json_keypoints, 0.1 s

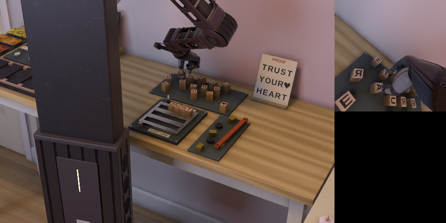R 405 -196 881, -1 0 -100, 94 -33 -1, 20, tips 13 17 104, 13 62 105, 5 36 63, -8 34 55, -18 33 50. Base. Camera -1359 -616 1858, 81 23 -53, 27 -96 -1
{"arm": {"points": [405.6, -195.8, 1000.7, 386.0, -189.6, 880.8, 423.6, -202.8, 880.6], "thumb": [13.1, 16.8, 104.2], "index": [13.0, 62.2, 105.4], "middle": [5.3, 36.1, 62.6], "ring": [-8.2, 33.7, 55.4], "little": [-17.5, 32.9, 50.0]}, "base": [0.0, 0.0, 0.000]}

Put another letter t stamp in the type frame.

{"arm": {"points": [429.0, -196.1, 996.3, 409.7, -189.3, 876.4, 447.3, -202.8, 876.2], "thumb": [13.2, 16.6, 104.2], "index": [13.0, 62.1, 105.4], "middle": [5.3, 36.2, 61.9], "ring": [-8.2, 33.8, 54.7], "little": [-17.3, 32.9, 50.1]}, "base": [-0.1, 0.0, 0.000]}
